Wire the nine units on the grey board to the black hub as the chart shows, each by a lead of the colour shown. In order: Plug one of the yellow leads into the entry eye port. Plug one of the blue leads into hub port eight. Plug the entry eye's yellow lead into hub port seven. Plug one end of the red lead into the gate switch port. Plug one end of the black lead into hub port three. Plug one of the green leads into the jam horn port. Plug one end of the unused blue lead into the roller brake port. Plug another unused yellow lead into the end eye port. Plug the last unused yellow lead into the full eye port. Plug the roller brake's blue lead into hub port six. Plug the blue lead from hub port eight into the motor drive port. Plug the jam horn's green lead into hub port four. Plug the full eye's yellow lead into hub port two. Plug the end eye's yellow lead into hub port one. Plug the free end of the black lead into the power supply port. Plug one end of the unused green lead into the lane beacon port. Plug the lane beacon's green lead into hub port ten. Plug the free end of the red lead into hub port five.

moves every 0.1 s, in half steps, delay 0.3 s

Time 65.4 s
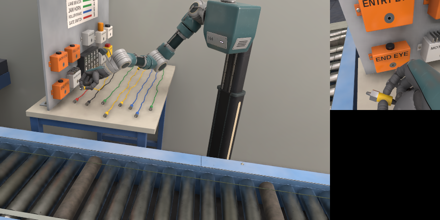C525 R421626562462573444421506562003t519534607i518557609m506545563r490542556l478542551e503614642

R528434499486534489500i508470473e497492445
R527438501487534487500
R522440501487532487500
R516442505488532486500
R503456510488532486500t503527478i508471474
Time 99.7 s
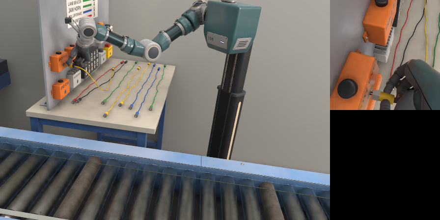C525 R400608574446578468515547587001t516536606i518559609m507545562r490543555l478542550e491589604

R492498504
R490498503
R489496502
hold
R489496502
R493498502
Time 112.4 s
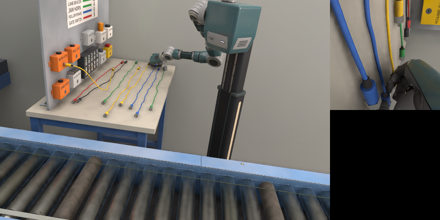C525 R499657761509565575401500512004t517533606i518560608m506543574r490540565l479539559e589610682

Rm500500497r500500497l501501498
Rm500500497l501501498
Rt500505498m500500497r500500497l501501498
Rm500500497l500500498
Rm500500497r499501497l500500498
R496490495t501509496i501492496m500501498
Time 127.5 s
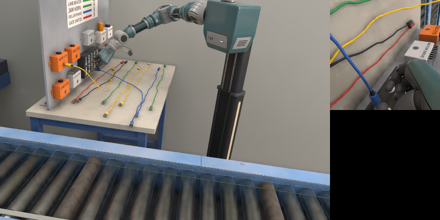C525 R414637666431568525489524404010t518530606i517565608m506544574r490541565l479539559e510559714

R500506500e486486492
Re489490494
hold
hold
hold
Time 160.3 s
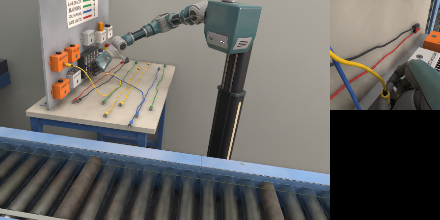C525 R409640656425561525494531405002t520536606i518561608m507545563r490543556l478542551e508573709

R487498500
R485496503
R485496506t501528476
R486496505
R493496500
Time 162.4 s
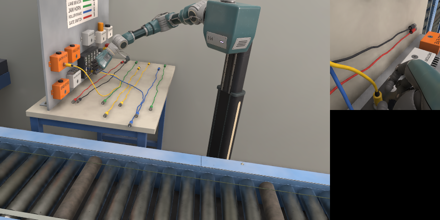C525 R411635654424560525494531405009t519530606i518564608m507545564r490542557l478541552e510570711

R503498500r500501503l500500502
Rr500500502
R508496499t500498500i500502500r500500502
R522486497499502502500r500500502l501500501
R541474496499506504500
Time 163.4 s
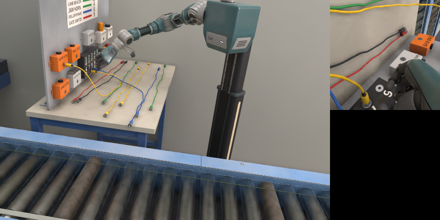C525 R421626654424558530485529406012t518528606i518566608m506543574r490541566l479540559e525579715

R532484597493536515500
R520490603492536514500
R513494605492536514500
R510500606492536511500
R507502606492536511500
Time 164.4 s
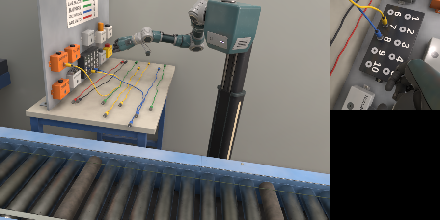C525 R438618704444550566427507432012t518528606i518566608m506543574r490541566l478539560e562598707

R515522599490538500500
R514530597490538500500
R514534594490538500500
R512544590490538497500
R507550586491536496500
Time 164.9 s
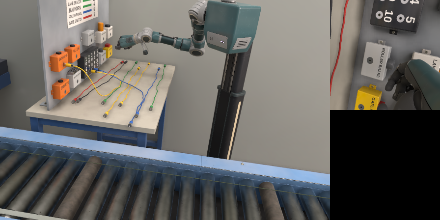C525 R442623732466556575409499460012t518528606i518566608m506543574r490541566l478539560e561604702

R501558581492536497500
R498562572492534497500
R494558554494524498500
R495544536
R498524516
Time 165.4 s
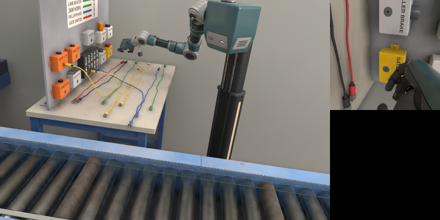C525 R445637756493564576400499492012t518528606i518566608m506543574r490541566l478539560e549609697

R500506503503500500500
hold
hold
hold
hold
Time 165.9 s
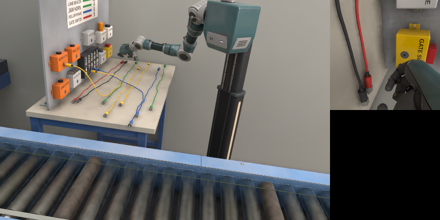C525 R444645763500565576400500500012t518528606i518566608m506543574r490541566l478539560e545610696

R498498499
hold
R498498499
hold
hold
hold
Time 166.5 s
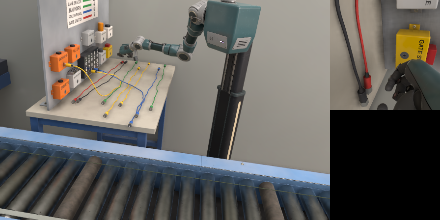C525 R444645763500565576400500499012t518528606i518566608m506543574r490541566l478539560e545610696

R498512503500510500500
R497526508500518500500
R496534509500522500500
R496532509500520500500e451514465
R496528505500514500500e461508475
R497524500e475502486
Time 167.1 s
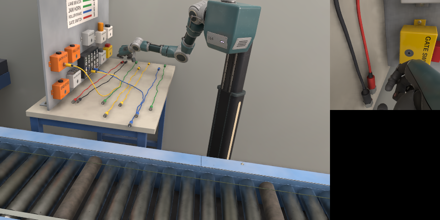C525 R443649765507565575400500510012t518528606i518566608m506543574r490541566l478539560e539612692

R494514501
R493510500
R487510500i499502502
R486510499t499500500i499503502
R487518500
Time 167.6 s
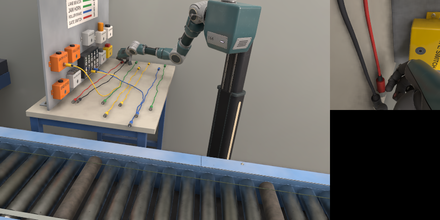C525 R442653766512565575401499516011t518528606i518564606m506543574r490541566l478539560e533613689

R492522501t501499501i500501501m500500501
R498518499
R504518498t505497504i500499500
Rt506497504i500499499
Rt508497504
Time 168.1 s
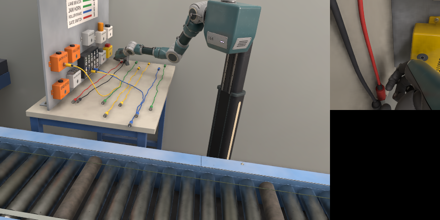C525 R438654766512565575401500516011t513529604i517568608m506543574r490541566l478539560e528612689

R506518499500500500500t509496504
R507518500t510496505
Rt511496505
Rt512496505
hold
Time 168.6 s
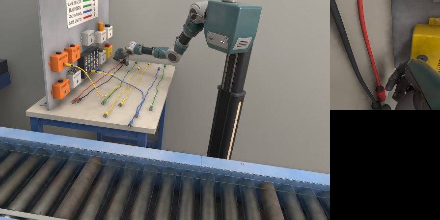C525 R437654766511565575401499515012t513529605i517567608m506543574r490541566l478539560e528611688

R508520499t512496504
R506506499t512496504
R504492498t513496504
R514500498500498500500t512497503
R525514497500494500500
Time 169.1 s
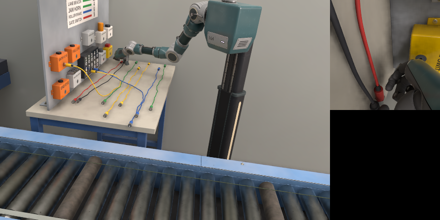C525 R437653766511565575401500515013t516527607i517567608m506543574r490541566l478539560e528611689

R527524498t506499501
R518530499t505498501
R510532500t504498502
R507532500t504497503
hold
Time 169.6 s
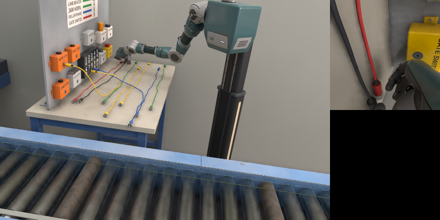C525 R439652766509565575401499512013t520527606i517567608m506543574r490541566l478539560e532612690

hold
Rt507497505
hold
hold
Rt508496505
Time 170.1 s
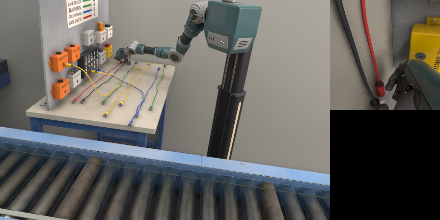C525 R439653766509565575401500512012t517528605i517567608m506543574r490541566l478539560e531611690

hold
R512522501t508494505
R508506499
R504488498t509493505
R510496497500502500500
R518516499502504501500t505496503
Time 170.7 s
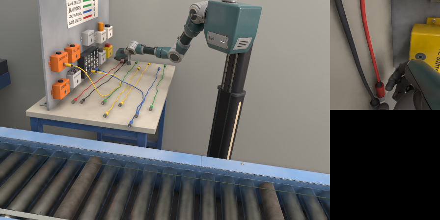C525 R439653766509565575401500512011t517529605i517567608m506543574r490541566l478539560e531611690

R520526497t502498502
R513528500500502500500t502499502
R504524501t497502499
R507524498t495504497
R508524496t495504497i500501503
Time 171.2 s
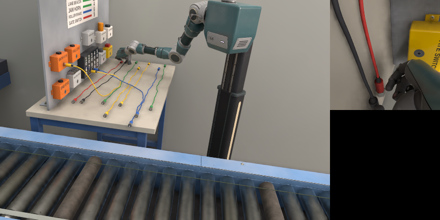C525 R441653766510565575401499514017t524523610i517566606m506543574r490541566l478539560e532612689

Ri499502504
R507524498
Ri499503505
hold
Ri499504505
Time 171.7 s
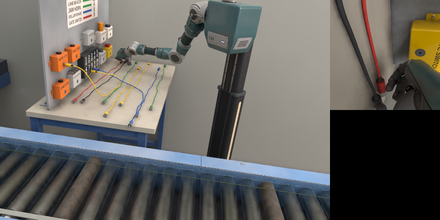C525 R441653766510565575401498514012t518527607i518565606m506543574r490541566l478539560e532613689

R507516498i499505505
R503494500i499506505
R504472495
R513452483i499505503
R522448471i500499498
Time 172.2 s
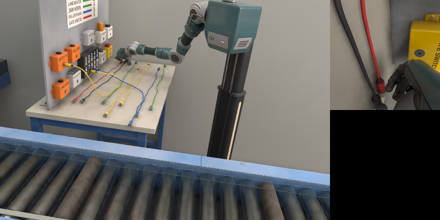C525 R440653766510565575401498515012t518527607i518565607m506543574r490541566l478539560e532612689

R518470476i501497497
R507490490500502500500
hold
Ri500499499
hold
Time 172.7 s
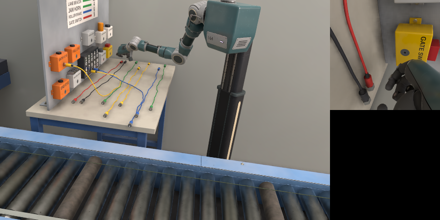C525 R443645762511565575401500515013t518527606i517568609m506543575r490541566l478539560e537614689

hold
hold
hold
R497526513500498500500
R493548525500496500500
R491550521
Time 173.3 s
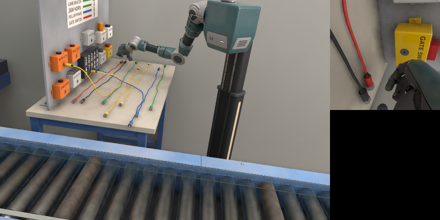C525 R443645762512565575401500516013t518528606i518567608m506543575r490541566l478539560e537614689

R492532507
R493516500
R491510498
R486510499i500502502
R484512501
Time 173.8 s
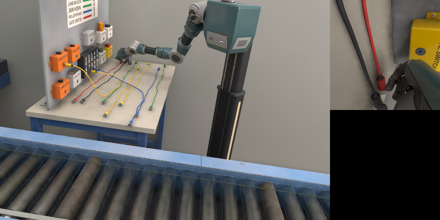C525 R441653766510565575401499514012t518528606i518565606m506543574r490541566l478539560e533612690

R486518499i499503503
R491524498500500497500
R494518498
R498506499
Ri501498499
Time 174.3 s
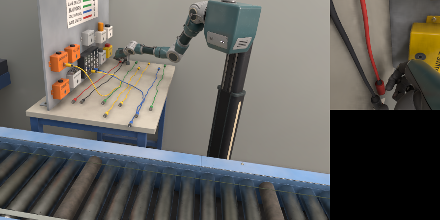C525 R437655767510566575401500514014t516527606i517568609m506543574r490541566l478539560e528611689

Ri501497499
hold
Ri500497499
Ri500496499
Ri500496498
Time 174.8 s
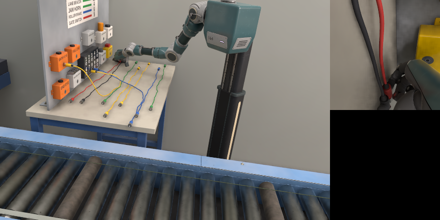C525 R436656767510565575401500514015t517526607i517569609m506543574r490541566l478539560e527611689

Rt501502499
hold
hold
Rt501504499i501495498m500500499r500500499
Rt501508498i502492497m500500497r500500497l501501498
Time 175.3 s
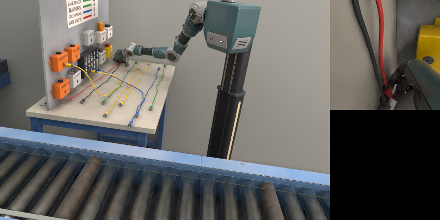C525 R436657767510565575401500514014t517526606i517567608m506543574r490541566l478539560e528611689

Rt501512496i502488495
Rm500500497r500500497l501501497
Ri502489495m500500497r500500497
Rt501511496m501500497l500500498
Ri502489496m501500497r500500497l500500498
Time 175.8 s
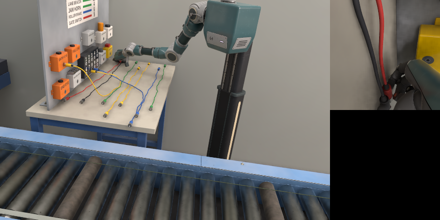C525 R436657767510565575401500514014t517526606i517567608m506543572r490541563l479540558e528611689

Rm500500497l500500498
R502498497t501512496i502488495m500500497r500501497l500501498
R505496494m500500497l500501498
R506494492m500500497r500501497l500501498
Rt501512495m500501498l500501498
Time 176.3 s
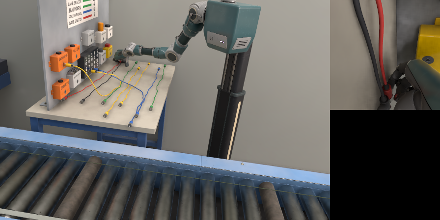C525 R436657767510565575401500514014t517526606i517567608m506543567r490541560l479540554e528611689

Rr499501498
Rm500501499
Rm500501499r500501499
hold
Rr500501500
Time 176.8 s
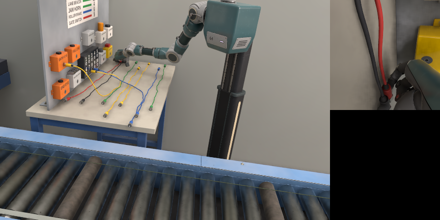C525 R437656766510565575401500514014t517527607i518567608m507544564r490542556l478542551e529612689

hold
hold
hold
hold
hold
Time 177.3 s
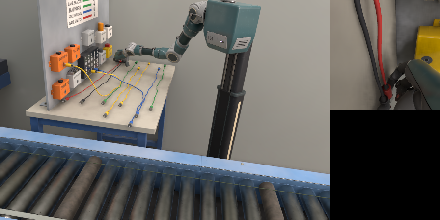C525 R437656766510565575401500514015t517527607i518567608m506545563r490543556l478542551e529612689

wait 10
R501496498t502520491i503481490m500500501r500500501
Rt504530483i505472481
Rt504532481i506471479
Ri506471479r500500499
Rt502520490i503485492m500499501
Rt501516493i502488495m500499501r500501498l500500499
Rt501513493i502489495
Rt502515490i503487492
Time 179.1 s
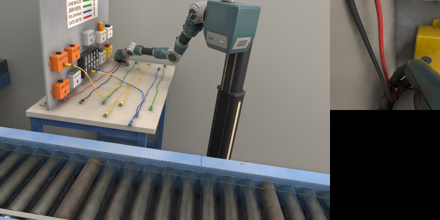C525 R437656766510565575401500514000t519540602i520553602m506546561r490543556l478542551e529611689

Rt501516488i503485490
Rt502518488i504484490
Rt502519487i504483489r500500501
Rt501517488i503485490m500500502r500499501l500500501
Rt500507495i501495496m500498504r500498504l501498502
